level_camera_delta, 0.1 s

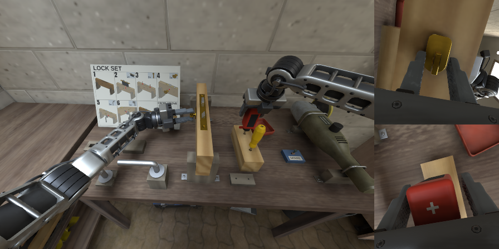R 245 344 418, 3 93 37, 100 0 -7, 64. L 13 378 450, 98 0 21, 0 -100 0, 30. Base. Head 2 44. Camera 1343, 0 69 72, 100 0 0

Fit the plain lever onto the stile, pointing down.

R500492498 L499500500 B500500500
